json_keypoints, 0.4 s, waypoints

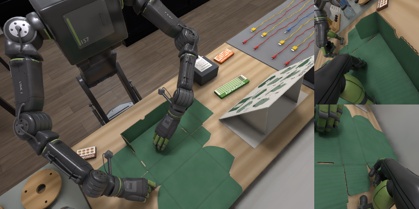R 598 -180 9, 3 5 -100, 58 81 6, 30, tips 16 16 107, 16 78 108, 6 44 75, -10 40 66, -22 39 60. L 475 25 18, 0 0 -100, -14 99 0, 96, tips 15 10 124, 21 -104 125, 4 -104 125, -12 -105 122, -28 -103 103. Base. Camera 819 -171 807, -52 28 -81, 60 80 -10
{"right": {"points": [594.7, -186.6, 128.6, 583.6, -200.6, 7.4, 612.4, -160.0, 10.3], "thumb": [15.9, 16.1, 107.0], "index": [15.9, 78.1, 107.7], "middle": [5.9, 43.7, 74.5], "ring": [-9.9, 40.2, 66.3], "little": [-21.6, 39.3, 59.7]}, "left": {"points": [475.5, 25.9, 138.0, 467.3, 82.8, 17.7, 483.2, -32.1, 18.2], "thumb": [15.4, 10.1, 123.7], "index": [21.1, -104.2, 124.8], "middle": [3.9, -104.4, 125.0], "ring": [-12.5, -104.9, 121.6], "little": [-28.3, -103.4, 102.8]}, "base": [0.0, 0.0, 0.000]}

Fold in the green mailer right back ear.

{"right": {"points": [593.9, -176.0, 117.1, 582.4, -190.3, -4.1, 611.4, -149.7, -1.3], "thumb": [15.5, 16.1, 107.0], "index": [16.4, 77.6, 107.9], "middle": [5.9, 43.7, 74.6], "ring": [-9.2, 40.2, 66.3], "little": [-20.9, 39.5, 59.1]}, "left": {"points": [474.9, 26.1, 125.1, 466.7, 83.0, 4.9, 482.6, -31.9, 5.3], "thumb": [15.4, 9.7, 123.8], "index": [21.0, -104.0, 124.7], "middle": [3.8, -104.4, 125.0], "ring": [-12.5, -105.4, 121.5], "little": [-28.3, -103.5, 102.8]}, "base": [-0.1, 0.0, 0.000]}
